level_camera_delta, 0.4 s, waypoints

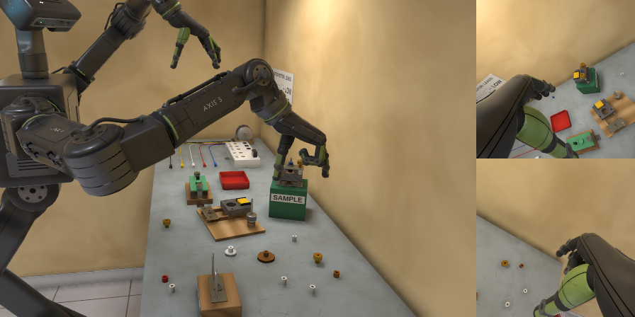R 138 265 708, 5 100 1, 99 -5 9, 61, tips 15 -7 125, 15 95 126, 7 44 74, -10 40 67, -21 39 60. L -114 75 1025, 0 100 0, -96 0 -29, 96, tips 15 12 123, 21 -106 124, 4 -106 125, -13 -107 122, -28 -104 102. Base. Camera 530, 1 32 95, 100 -2 0

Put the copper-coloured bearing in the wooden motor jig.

R550581520500500500475t500517500i500480500m500500500r500500499l501500500 L501500500500500500500 B500500500
